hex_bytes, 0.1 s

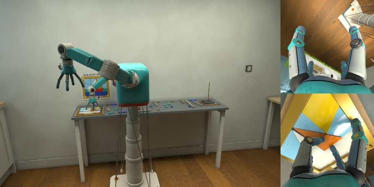R -524 706 2033, 1 100 1, 11 1 -99, 24, tips 0 -18 123, 76 0 121, 0 19 123, -76 0 122. L -419 253 1141, 0 100 0, -11 0 99, 126, tips 0 73 123, 73 0 123, 0 -73 123, -73 0 123. Base. Camera 738, -1 26 97, 100 2 0

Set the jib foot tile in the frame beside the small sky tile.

800800800800800800BC98007B880B8388007D98008598137D68007DF800800800800800800000800800800800800800800800800800800800800800800
